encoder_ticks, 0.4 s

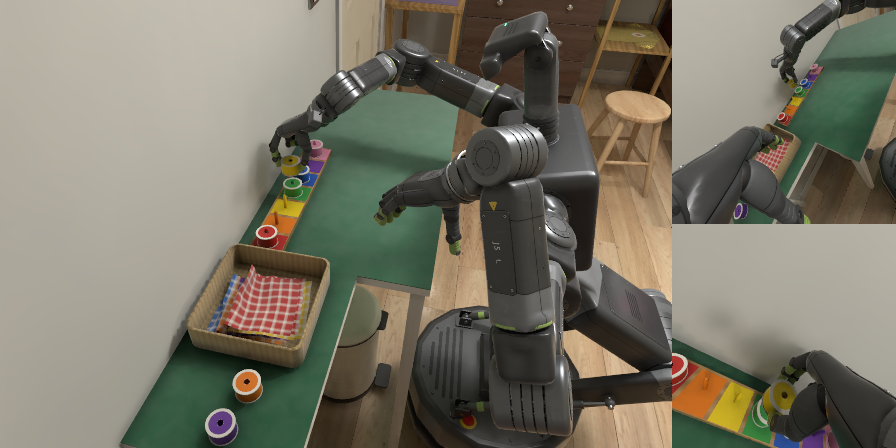R joints 119 18 -87 89 65 -83 81, 620 -4 931, 8 11 -99, 99 -13 6, 41, tips 15 18 124, 24 73 125, 6 74 125, -10 43 56, -22 41 51. L joints 127 84 -43 118 123 -110 21, 287 336 1083, 0 0 -100, -86 52 0, 96, tips 15 12 123, 21 -106 124, 4 -106 125, -13 -107 122, -28 -104 102. Torso joints 131. Base. Camera 290 914 1598, 17 -73 -67, -97 -23 -1
3400,2258,1055,3066,2786,1100,2975,41,15,18,124,24,73,125,6,74,125,-10,43,56,-22,41,51,3494,2999,1557,3394,3450,796,2283,96,15,12,123,21,-106,124,4,-106,125,-13,-107,122,-28,-104,102,131,0,0,2048

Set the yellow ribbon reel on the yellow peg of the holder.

3382,2182,1049,3009,2770,1144,2955,26,16,29,123,24,68,124,6,69,123,-10,43,56,-21,41,52,3496,2996,1559,3393,3451,794,2287,96,15,12,123,21,-106,124,4,-106,125,-13,-107,122,-28,-104,102,130,0,0,2048
